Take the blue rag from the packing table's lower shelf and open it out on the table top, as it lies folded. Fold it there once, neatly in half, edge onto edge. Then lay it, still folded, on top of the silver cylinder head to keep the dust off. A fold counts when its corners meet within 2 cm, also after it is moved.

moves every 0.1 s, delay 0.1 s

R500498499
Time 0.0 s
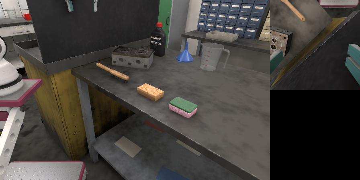C531 R430526505500600500400500499120e369456444

R500499499
R502500498
R505501496500499500500
R509502494
R512504491499498499500
R515506489498497499500
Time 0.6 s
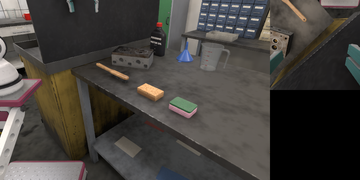C531 R433527504500600500400500499120e370456444

R518508487498497499500e511503500
R522509484499497499500e514503499
R525510481498496500500e515503499
R527512478498495500500e516504500
R529514475498495500500e517505498
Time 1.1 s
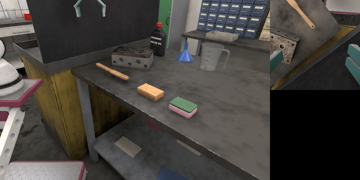C531 R444532496501600496400501492120e376457444

R530515471498495500500e518505496
R532516468498494500500e520506494
R532518464498494500500e521507492
R532519460498493500500e522507490
R531519458498493501500e523507488
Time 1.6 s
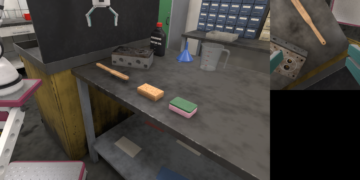C531 R461542480501600492402499482120e387461442

R530520454498493501500e524508485
R528521451499493501500e523508482
R526521448499492502500e523509479
R524521446499492502500e522510476
R521522445500492502500e520510473
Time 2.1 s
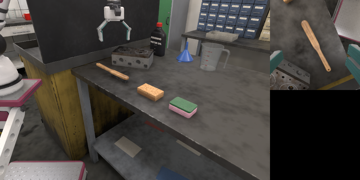C531 R477554455499599489406495468120e400465433

R518522443501492501500e518510471
R515522441501493501500e516510469
R511521443501493501500e514510468
R509521442501493501500e512511466
R506520443502493501500e509511465
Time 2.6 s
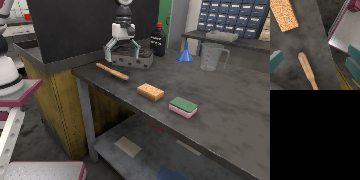C531 R487567424497599490412492454120e410471417

R502518445502493501500e506511465
R500518445502493500500e503510465
R498517449502493500500e501510466
R496516451502494499500e499509467
R494514456502495499500e497509469
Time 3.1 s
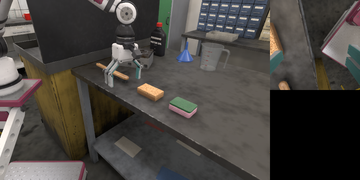C531 R489578394496600494419493442120e414477398

R493513458502495499500e496509471
R493512461502495499500e495508473
R492510465502496499500e494508475
R492509469502497498500e493507478
R493507474501497498500e493506482
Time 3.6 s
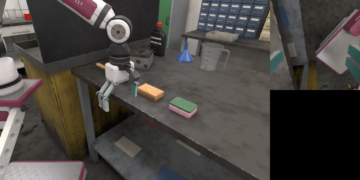C531 R486586372497600498425497434120e412482382

R493506477501497499500e495505484
R494504482501498499500e496504487
R495503486501498499500
R496502491
R498500494
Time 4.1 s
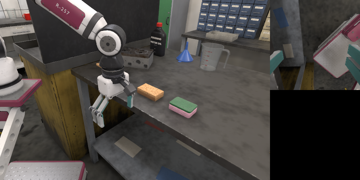C531 R483590361500600500428500430120e409485374

hold
hold
R499499500
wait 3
R499497500
R498497500
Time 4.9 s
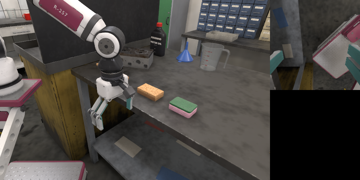C531 R483590359500600500428500430120e408485373

hold
hold
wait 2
R499502500e500504502
R499506500e500508505
R500509501e501511507
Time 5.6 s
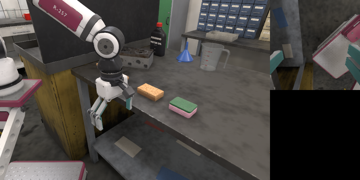C531 R482591359500600500428500430120e408485373

R500511501e501514507
R499515500e500518508
R499519500e500522508
R499521500e501523508
R499524500e502524507
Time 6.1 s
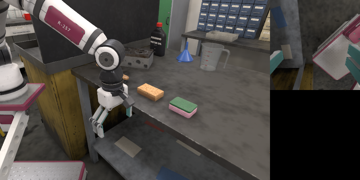C531 R482600360500600500428500430120e409494377

R500522499e502523507
R500519499e501522507
R499518500e500522506
R499519500e500523506
R500519499e500523506
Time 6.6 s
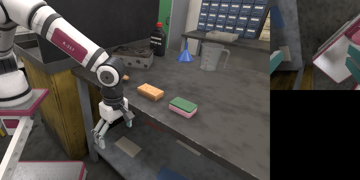C531 R482613360500600500428500430120e409507381

R500520499e500523505
R499519499e500522505
R499518499e500521505
R499518499e500521505
R499517500e500521505
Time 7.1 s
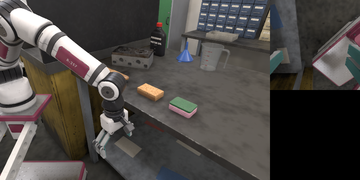C531 R483624360500600500428500430120e410520384

R499519500e500522504
R500519499e500522504
R500518499e500522504
R500520499e500522504
R499520499e500522503
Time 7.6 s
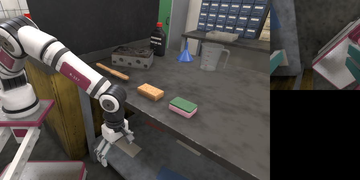C531 R483635360500600500428500430120e410532386

R499518499e500521503
R499519499e500521503
R500520500e501521503
R500518500e500520503
R500517499e500520502
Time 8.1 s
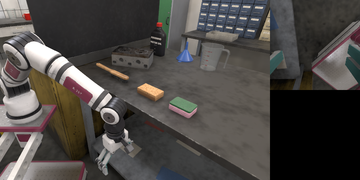C531 R483647360500600500428500430120e410544388

R499517499e500519502
R499517499e500519502
R500518499e500520502
R500517499e500519502
R499517500e500519502
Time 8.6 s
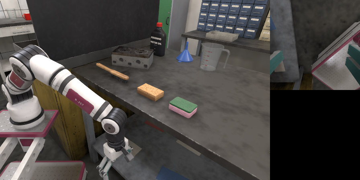C531 R483657359500600500428500430120e410555389

R499517499e500519502
R499517499e500519501
R499518499e500519501
R500518499e500519501
R500517500e500519501
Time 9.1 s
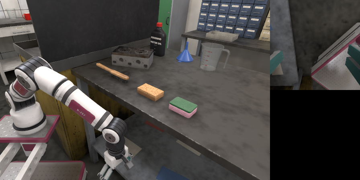C531 R482668359500600500428500430120e411566389

R500517500e500519501
R499518500e500519501
R499517499e500518501
R499514499e500517502
R500511499e499515502
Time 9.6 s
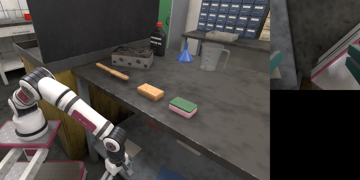C531 R482678359500600500428500430120e411576390

R500508500e500511501
R499505500e500505501
hold
hold
hold
R506508506500499500492
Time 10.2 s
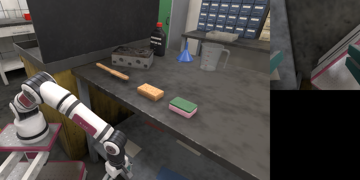C531 R482681359500600500428500430120e411581391

R513518512500498500479
R520528519500497500500
R525533522500497499476
R527537525500496500500
R526536525500496500484
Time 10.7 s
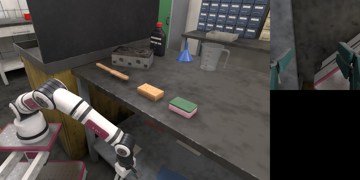C531 R492695368500600500432500427085e419589392

R526535525500496499500
R528535525499496498488
R530534526499496496500
R531531526499497495492
R533528526499497494500
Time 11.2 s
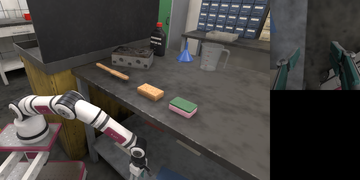C531 R508715383502600499438501422060e432606398

R535526526499497493495
R537524526498497491500
R538522527498497490500
R540519526498497488500
R542517526498497487500
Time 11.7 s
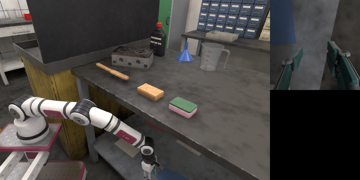C531 R528729398517599497443507418051e442623408

R542515526498497486500
R542514526498498485500
R540512524498498486500
R535510521498498488500
R528507516498498490500
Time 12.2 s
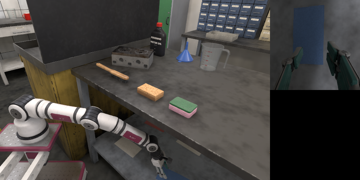C531 R550738412540592495450517415051e447642420

R520505511499499493500
R511501505499500496500
R503499501500500498500
hold
hold
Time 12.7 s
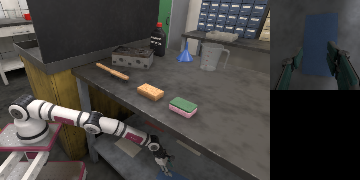C531 R557741416547588494453520414051e447655426

R497505502499500498500
R494513503498500496500
R492522503498500495500
R493526502499500496500
R495521501500500498500
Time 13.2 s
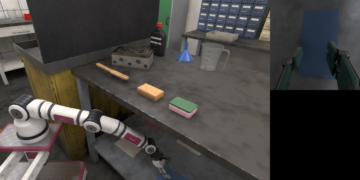C531 R555749418552585492454520414051e447652426

R498511500
hold
hold
hold
hold
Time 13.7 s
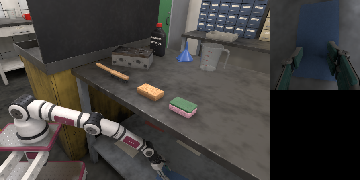C531 R554754418553585492454521414051e447656427

R500498500
hold
R500498500
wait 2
R500499500
R499501499
R499502499
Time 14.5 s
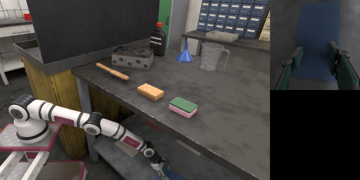C531 R554754418553585492454521414051e446657427

R499503499
R500503500
R500498500
hold
R499498500
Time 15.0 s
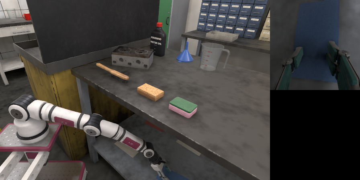C531 R554755417553585492454521414050e446659427

hold
hold
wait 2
R500499500
hold
R501500500
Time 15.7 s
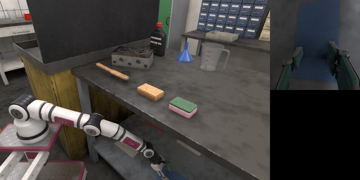C531 R554755418553585492454521414051e446659427

hold
R496501501500501502500
R491502503501501505500
R487503504502500508500
R484505504503500510500
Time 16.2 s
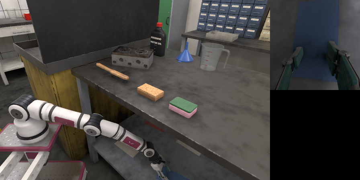C531 R553756418550586492453519414050e446659427

R482506505503501511500
R479506506503501512500
R477506506503501513500
R476506506503502513500
R474506507503503513500
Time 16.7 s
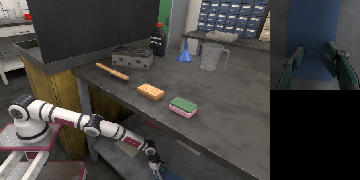C531 R544758420531595495448513415048e446661428

R473506507503503513497
R472506508503503513500
R471506508503504513500
R472505507503504511500
R471505507502504509500
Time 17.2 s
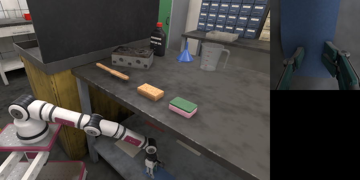C531 R531759424509600498441504419046e446661429

R472504507501504506500
R474503506501504504500
R477503505501504502500
R480502504500504501500
R485502503500503501500
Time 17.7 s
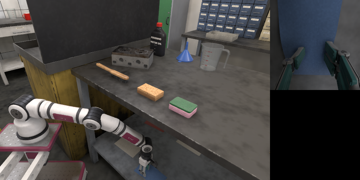C531 R519759427502600500435501424047e448645425

hold
hold
R497502500
hold
hold
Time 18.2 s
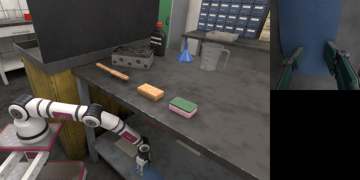C531 R516759427501600500433501426047e448641425

R498501500500500501507
R498496500
R499491500500500501516
R506487497500501500500
R513489494500502500511
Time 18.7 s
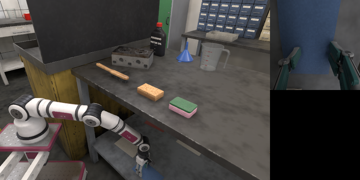C531 R515757427500600500433500426065e448640425

R515496492501502501500
R514503493501502501500
R508507495
R502508499
hold
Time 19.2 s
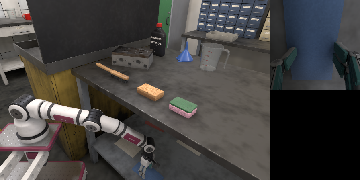C531 R522757424499600501431500428076e447651426

hold
hold
hold
hold
R501498501499501500500
R502498502499502499500
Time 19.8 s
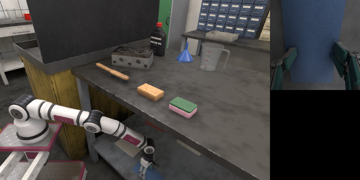C531 R522758424499600500431500428076e447652426

R501500501
R500501500
R500502500
R500502500
R499498500
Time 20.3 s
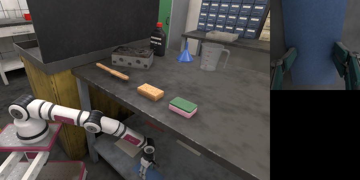C531 R523759425500600500430500429076e447654427

hold
hold
hold
hold
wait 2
R500500500
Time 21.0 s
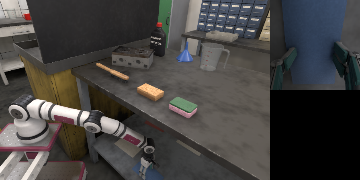C531 R523759425500600500430500429076e447653427

hold
R499500500
R499501499
hold
hold
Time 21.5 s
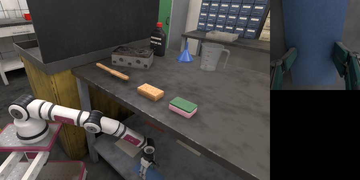C531 R523759425500600500430500429077e447654427

R499501500500500500497
R499501500500500500496
R498501499500500501508
hold
hold
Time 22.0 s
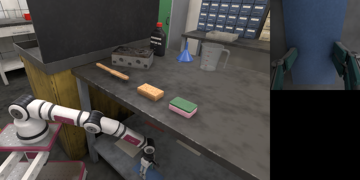C531 R523759425500600500430500429075e447654427

R499501500499500500500
hold
hold
hold
R498501499500500500490
R497501498500500500490
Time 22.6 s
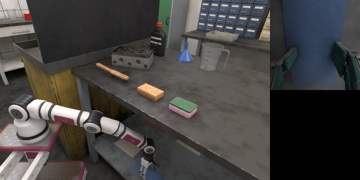C531 R523759425500600500430500429075e447654427

R496501497500500500490
R495502497500500500490
R494502496500500500490
R494503496500500501490
R494502496500500501490
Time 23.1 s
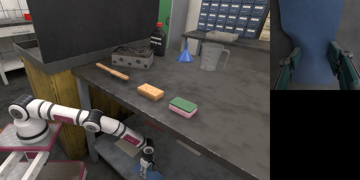C531 R522759424501600500430501429057e447650425

R494503497500500500492
R494502496
hold
hold
hold
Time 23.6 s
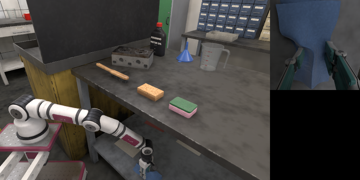C531 R520758422501600500430501429042e447648424

hold
R497500498500500501497
R496499498500500501490
R496497498
R497495498
hold
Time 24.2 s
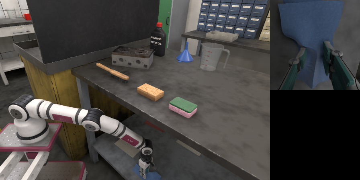C531 R519758422500600501430501429032e447647423

hold
hold
hold
R499497499500500500490
R498496498500500500490
R498496498500500500490
